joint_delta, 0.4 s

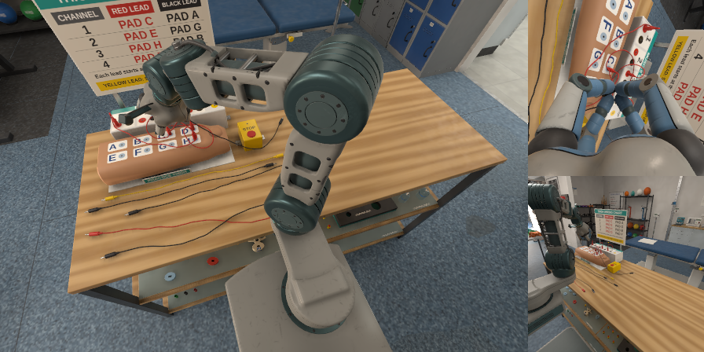R joints 2 -47 -11 121 15 32 54, 571 241 1071, 56 27 -78, 80 -41 44, 8, tips 0 -16 156, 12 0 154, 0 11 154, -17 0 156. Torso joints 566. Base. Head -18 56. Camera 7 140 1526, 53 -17 -83, -31 -95 0

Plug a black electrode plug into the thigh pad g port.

R375493501517720542627492t500507497i495500497m500495497r511500495 B500500500 E501500
